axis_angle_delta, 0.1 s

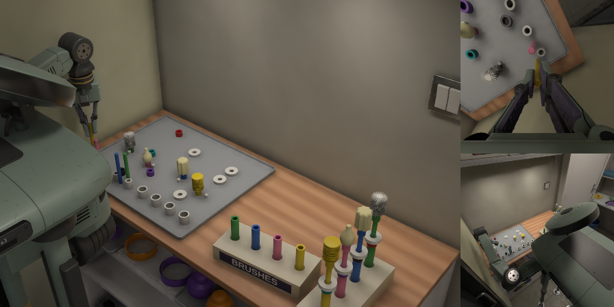R 521 371 125, 0 0 -100, -83 56 0, 8. Base. Camera -240 -874 993, 60 56 -57, 67 -74 -2

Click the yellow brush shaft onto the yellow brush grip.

position: 1.0 -1.6 3.9; rotation: 0.13 0.98 -0.16 0.1; gripper: 0.0
base: 0.0 0.0 0.0
